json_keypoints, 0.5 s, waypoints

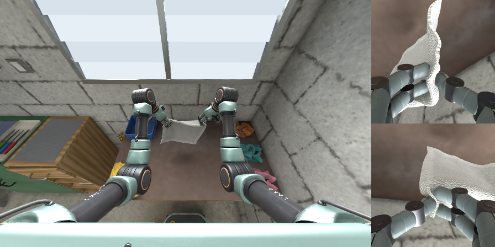R 600 -107 309, 18 29 -94, -36 91 21, 0, tips 0 -5 141, 12 9 145, -12 9 145. L 591 108 309, 18 -29 -94, 77 64 -5, 3, tips 0 9 143, 12 -11 145, -12 -11 145. Base. Head 0 50. Camera 132 0 857, 64 0 -77, 0 -100 0
{"right": {"points": [577.9, -140.9, 422.1, 603.5, -115.7, 307.1, 596.3, -97.5, 311.3], "thumb": [0.0, -4.9, 141.0], "index": [11.5, 9.5, 144.5], "middle": [-11.5, 9.1, 144.7]}, "left": {"points": [569.3, 143.3, 421.3, 600.3, 115.8, 308.1, 582.5, 101.1, 309.2], "thumb": [0.0, 9.3, 142.7], "index": [11.5, -11.0, 145.3], "middle": [-11.5, -10.9, 145.1]}, "base": [0.0, 0.0, 0.000], "head": [0.001, 0.874]}

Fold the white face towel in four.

{"right": {"points": [580.6, -143.6, 378.1, 600.8, -123.9, 261.0, 593.7, -105.5, 264.6], "thumb": [0.0, 14.4, 128.7], "index": [11.5, -9.5, 135.2], "middle": [-11.5, -9.7, 135.2]}, "left": {"points": [579.6, 137.6, 378.0, 600.0, 114.6, 261.5, 584.6, 102.0, 263.1], "thumb": [0.0, -13.8, 129.3], "index": [11.5, 11.0, 134.4], "middle": [-11.5, 8.8, 135.8]}, "base": [0.0, -0.5, 0.000], "head": [0.001, 0.857]}
